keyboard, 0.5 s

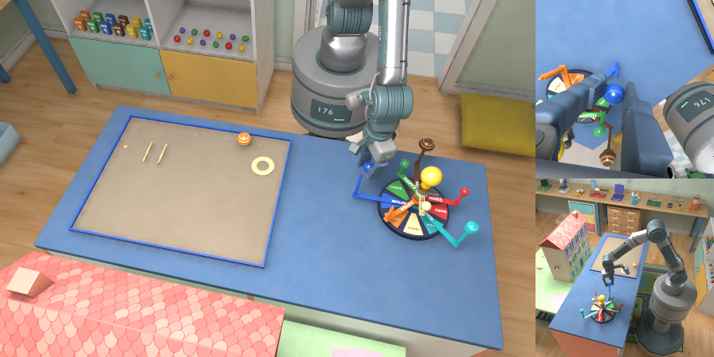R 250 856 621, -2 100 7, -30 -7 95, 29. Base. Camera 1009, -1 83 56, 100 1 0

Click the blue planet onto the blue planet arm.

> a13 f15 s5 x10
